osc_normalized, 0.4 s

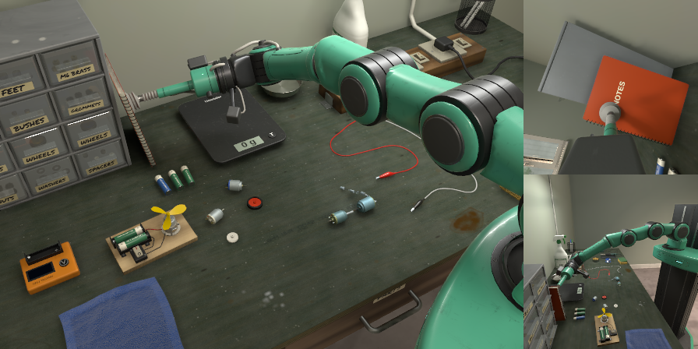R 794 -10 149, 62 77 -15, 24 -37 -90, 0. Camera 106 459 747, 44 -56 -71, -79 -61 -1

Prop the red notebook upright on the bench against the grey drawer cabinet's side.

[-0.004, -0.001, -0.003, -0.013, 0.006, 0.024, -1.00]
